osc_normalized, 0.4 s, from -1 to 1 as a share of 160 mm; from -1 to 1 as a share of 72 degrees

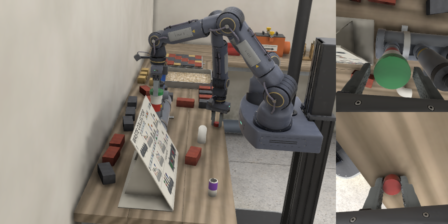R 269 -171 14, 0 0 -100, 91 -41 0, 28. L 560 83 261, 0 0 -100, 0 -100 0, 72. Base. Camera 415 1753 859, 5 -92 -38, -100 -7 5

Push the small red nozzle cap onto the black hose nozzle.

[0.000, 0.002, 0.096, 0.000, 0.000, 0.000, 0.98, -0.008, 0.010, 0.089, 0.000, 0.000, 0.000, -0.30, 0.000, 0.000, 0.000]
